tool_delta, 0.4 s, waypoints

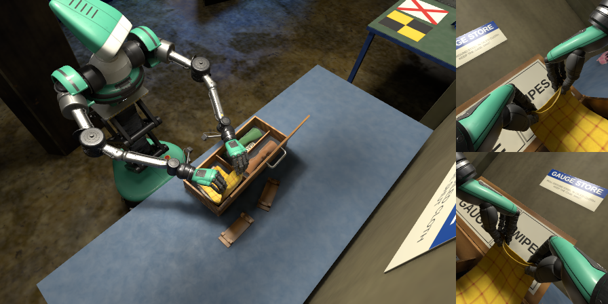R 3 1089 583, 65 74 -18, 71 -67 -20, 0, tips 15 39 125, 18 53 126, 3 49 126, -13 47 121, -28 49 110. L 64 1090 650, 25 74 -62, -28 67 69, 0, tips 14 -39 125, 19 -52 126, 4 -50 126, -12 -47 122, -27 -49 109. Base. Camera 2069, 2 82 57, 100 -2 0

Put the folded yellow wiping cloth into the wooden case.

R537412504536501498500t502524490i502486494m502492496r500500500l500500500 L523584505465510517500t503477490i500514494m500508496r500500500l500500500 B500500500
